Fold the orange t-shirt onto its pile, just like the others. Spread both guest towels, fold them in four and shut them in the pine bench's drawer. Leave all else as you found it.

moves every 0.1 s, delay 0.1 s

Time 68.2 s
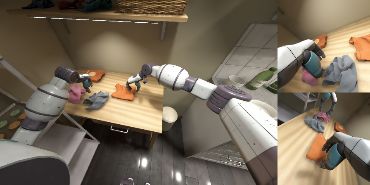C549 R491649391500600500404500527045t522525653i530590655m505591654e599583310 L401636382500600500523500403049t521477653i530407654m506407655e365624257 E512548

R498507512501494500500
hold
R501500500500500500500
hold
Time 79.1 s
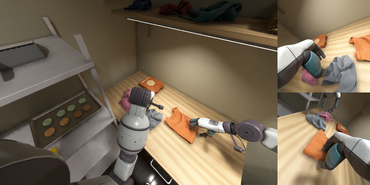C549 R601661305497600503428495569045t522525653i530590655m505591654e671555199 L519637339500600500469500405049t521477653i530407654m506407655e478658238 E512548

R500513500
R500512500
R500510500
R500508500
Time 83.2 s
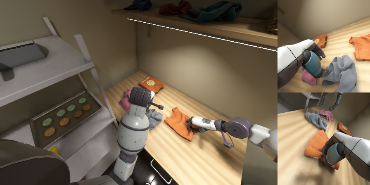C549 R596664310497600503428496569000t523551650i530571654m506569652e671561206 L519637339500600500469500405049t521477653i530407654m506407655e478658238 E512548

R494486505
R495488504
R498493502t501520493
hold
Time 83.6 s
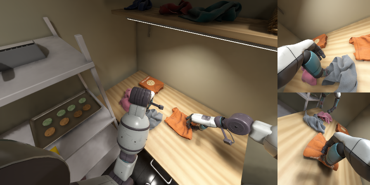C549 R594660312497600503428496569000t523551650i530571654m506569652e671560207 L519636339500600501469501405049t521477653i530407654m506407655e478658238 E512548

R500500500t501520492
Rt501520491i499482493m501494498
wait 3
R499501500
hold
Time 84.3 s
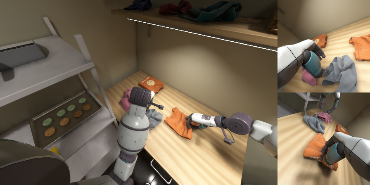C549 R594659312497600503428496569000t523552651i531571654m506569653e671560207 L519637339500600501469501405049t521477653i530407654m506407655e478658238 E512548

hold
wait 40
R494490505501500501500
R488479511503500503500
R485472516504500504500
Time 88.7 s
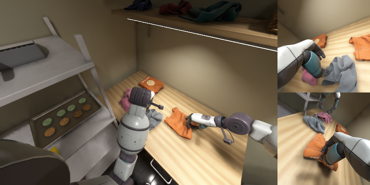C549 R593658313497600503428496569000t523552651i531571654m506569653e671560207 L519637339500600500469500405049t521477653i530407654m506407655e478658238 E512548

R486472516504500504500
R485472517504500504500
R485472517504500505500e500497509
R485471517504500505500
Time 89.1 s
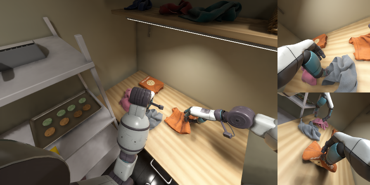C549 R587647319492599509428488569000t523552651i531571654m506569653e671560209 L519637339500600500469500405049t521477653i530407654m506407655e478658238 E512548

R486469518505500505500
R486469518505500505500
R486468519504500505500
R486467520504500505500
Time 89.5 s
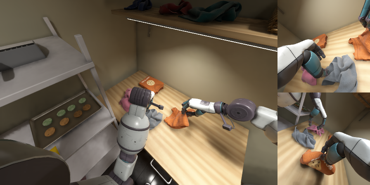C549 R580634327485598515430479568000t523552651i531571654m506569653e671559212 L519637339500600500469500405049t521477653i530407654m506407655e478658238 E512548

R486468520505500505500
R487470520505500505500
R488471520505500505500
R489474521505500504500
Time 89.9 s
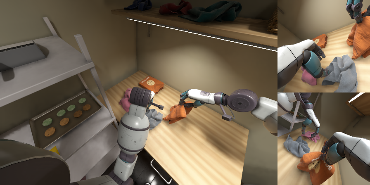C549 R574621335478595520431470566000t523552651i531571654m506569653e671560217 L519637339500600500469500405049t521477653i530407654m506407655e478658238 E512548

R490478521505500504500
R491481522504500504500e498501517
R492482523503500503500
R494483524502500503500
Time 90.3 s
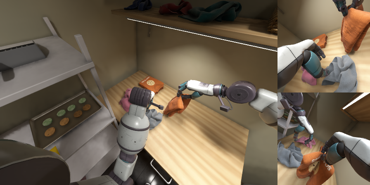C549 R570612344473593526433462564000t523552651i531572654m506569653e670561223 L519637339500600501469500405049t521477653i530407654m506407655e478658238 E512548

R496485525502500503500
R498487526503500502500
R499488527503500502500
R500490528503500502500
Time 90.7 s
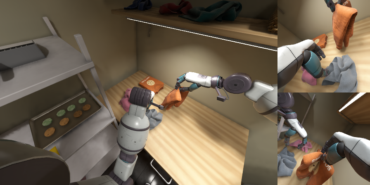C549 R568605354470591529434458563000t523552651i531572654m506569653e668563231 L519636339500600501469500405049t521477653i530407654m506407655e478658238 E512548

R500492527502500502500
R501496518
hold
R500499500
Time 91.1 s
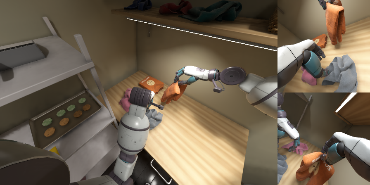C549 R568602364467589531435455562000t523552651i531572654m506569653e666565238 L519636339500600500469500405049t521477653i530407654m506407655e478658237 E512548

hold
hold
hold
hold
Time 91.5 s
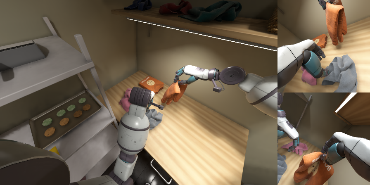C549 R568602364467589531435455562000t523552651i531572654m506569653e666565238 L519636339500600501469501405049t521477653i530407654m506407655e478658238 E512548

hold
hold
hold
hold
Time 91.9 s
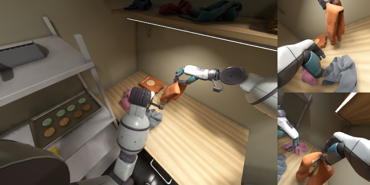C549 R568602364468589531435455562000t523552651i531572654m506569653e666565238 L519636339500600500469500405049t521477653i530407654m506407655e478658238 E512548

hold
hold
hold
hold
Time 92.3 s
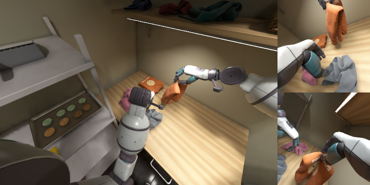C549 R568602364468589531435455562000t523552651i531572654m506569653e666565238 L519636339500600500469500405049t521477653i530407654m506407655e478658238 E512548

hold
hold
hold
hold
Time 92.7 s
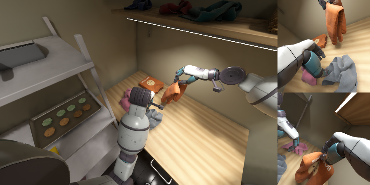C549 R568602364468589531435455562000t523552651i531572654m506569653e666565238 L519636339500600500469500405049t521477653i530407654m506407655e478658238 E512548

hold
hold
hold
hold
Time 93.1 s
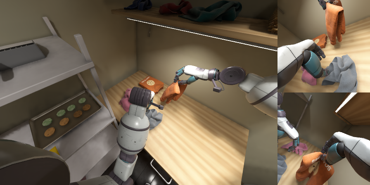C549 R568602364468589531435455562000t523552651i531572654m506569653e666565238 L519636339500600500469500405049t521477653i530407654m506407655e478658238 E512548

hold
hold
hold
hold
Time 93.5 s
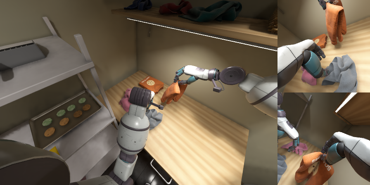C549 R568602364468589531435455562000t523552651i531572654m506569653e666565238 L519636339500600500469500405049t521477653i530407654m506407655e478658238 E512548

hold
hold
hold
hold
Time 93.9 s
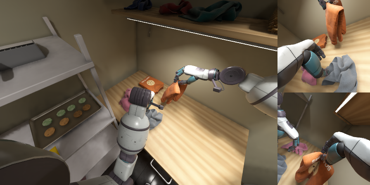C549 R568602364468589531435455562000t523552651i531572654m506569653e666565238 L519636339500600500469500405049t521477653i530407654m506407655e478658238 E512548

hold
hold
hold
hold
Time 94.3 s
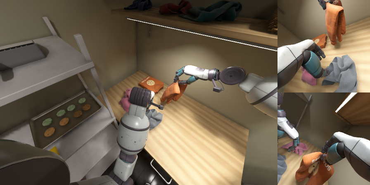C549 R568602364468589531435455562000t523552651i531572654m506569653e666565238 L519636339500600500469500405049t521477653i530407654m506407655e478658238 E512548

hold
hold
hold
hold
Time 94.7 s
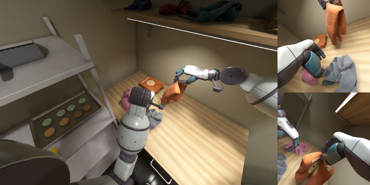C549 R568602364468589531435455562000t523552651i531572654m506569653e666565238 L519636339500600500469500405049t521477653i530407654m506407655e478658238 E512548

hold
hold
hold
hold
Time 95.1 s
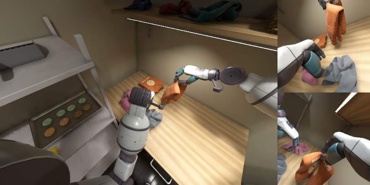C549 R568602364468589531435455562000t523552651i531572654m506569653e666565238 L519636339500600500469500405049t521477653i530407654m506407655e478658238 E512548

hold
hold
hold
hold
R499500516499500499500
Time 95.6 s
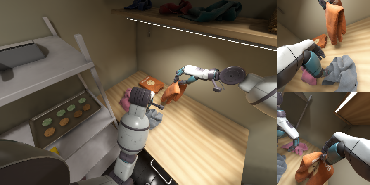C549 R568602364468589531435455561000t523552651i531572654m506569653e666565238 L519636339500600500469500405049t521477653i530407654m506407655e478658238 E512548

R497500531497500497500e490500532
R494500541496500496500
R494499540495500495500
R494500536495501495500
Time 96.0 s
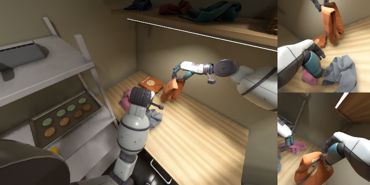C549 R566602376471592527434460563000t523552651i531572654m506569653e663566248 L519636339500600501469501405049t521477653i530407654m506407655e478658238 E512548

R494498533496501495500
R493499530497500495500
R491499529497500495500e483494533
R491500528497500496500e483492531
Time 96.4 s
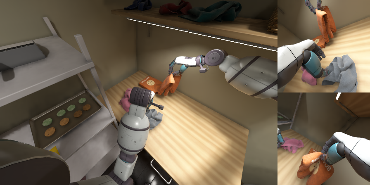C549 R564602389477595522431468565000t523552651i531572654m506569653e655566264 L519637339500600501469501405049t521477653i530407654m506407655e478658238 E512548

R490499526497501496500e483493529
R490501524497501496500e483496527
R490501522497500496500e483497526
R490500522498500497500e483496524
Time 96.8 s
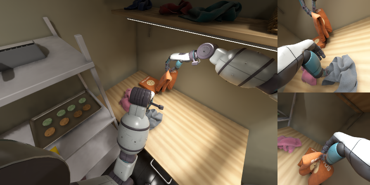C549 R560602399482597517430476567000t523552651i531571654m506569653e648564276 L519637339500600500469500405049t521477653i530407654m506407655e478658238 E512548

R490500521498500497500
R489501519497500497500
R489501516497500497500
R492501510
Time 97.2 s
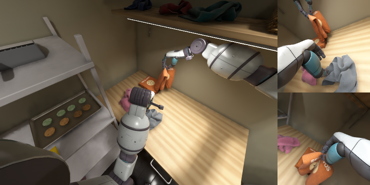C549 R556602407486598512429481568000t523552651i531571654m506569653e641562286 L519637339500600500469500405049t521477653i530407654m506407655e478658238 E512548

hold
hold
hold
hold
